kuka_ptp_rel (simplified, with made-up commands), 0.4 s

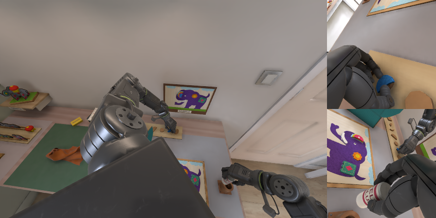R joints 50 28 -76 97 82 -62 -50, 395 18 156, 0 0 -100, -30 95 0, 22, tips 13 21 104, 20 55 104, 5 56 105, -9 36 47, -18 35 42. L joints 45 67 -102 67 -21 39 57, 356 418 13, 0 0 -100, -35 94 0, 6, tips 15 -25 90, 16 -51 91, 5 -37 60, -8 -34 53, -18 -33 49. Torso joints 839. Base. Head 59 49. Camera 94 69 746, 34 56 -75, 86 -52 0

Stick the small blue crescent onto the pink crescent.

R: PTP_REL {A1 0.21, A2 0.70, A3 0.89, A4 -1.80, A5 1.70, A6 -0.76, A7 -2.80}
R: GRIP(6.7)
L: PTP_REL {A1 1.15, A2 1.24, A3 -0.47, A4 1.88, A5 -1.00, A6 -0.30, A7 1.22}
L: GRIP(0.0)
L: SET_index({index_x -0.1, index_y 1.2, index_z 0.8})
L: SET_middle({middle_x 0.0, middle_y -0.1, middle_z -4.2})
L: SET_ring({ring_x 0.0, ring_y 0.0, ring_z -1.3})
L: SET_little({little_x -0.5, little_y -0.1, little_z -2.7})
